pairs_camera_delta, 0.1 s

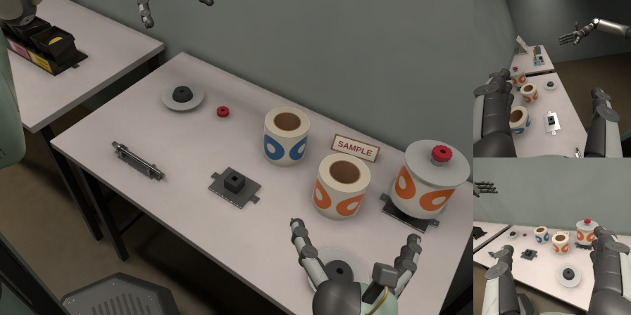R 155 114 528, 22 -57 79, 97 22 -11, 126, tips 0 -75 145, 23 74 147, 0 74 147, -23 74 147. L -120 -313 809, 63 71 -31, -77 54 -33, 126, tips 0 76 145, 23 -74 147, 0 -74 147, -23 -74 147. Base. Camera 1682, 0 -66 -75

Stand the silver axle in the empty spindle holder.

R: position x=+0 y=+1 z=+0 rotation rx=+0.0 ry=+0.0 rz=+0.0 | L: position x=-8 y=+15 z=+15 rotation rx=+1.9 ry=-2.9 rz=+3.2 grip=-6 thumb thumb_x=+0 thumb_y=-7 thumb_z=+0 index index_x=+0 index_y=+8 index_z=+0 middle middle_x=+0 middle_y=+8 middle_z=+0 ring ring_x=+0 ring_y=+8 ring_z=+0 | base forward=+0 left=+0 turn_left=+0.0
